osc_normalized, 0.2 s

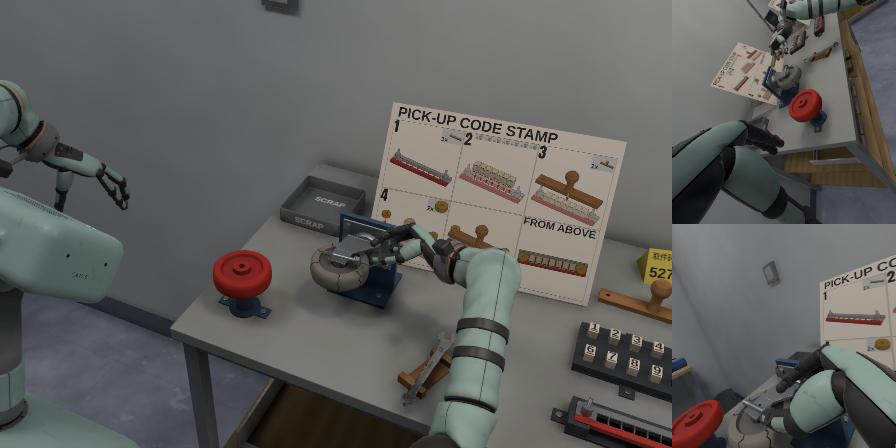R 638 -231 1007, -28 87 -41, 93 35 10, 12, tips 13 22 105, 13 57 105, 5 37 62. L 480 200 1056, -1 0 -100, -64 76 0, 81, tips 13 10 103, 18 -89 104, 3 -90 105. Base. Camera -156 -493 1682, 74 31 -60, 41 -91 3

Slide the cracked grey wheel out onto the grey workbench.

[0.000, 0.008, -0.094, 0.208, 0.241, -0.259, 0.70, 0.000, 0.000, 0.000, 0.000, 0.000, 0.000, 0.000, 0.000, 0.000, 0.000, 0.000, 0.000, 0.000, 0.000, 0.000, -1.00, 0.000, 0.000, 0.000, 0.000, 0.000, 0.000, 0.000, 0.000, 0.000, 0.000, 0.000, 0.000]
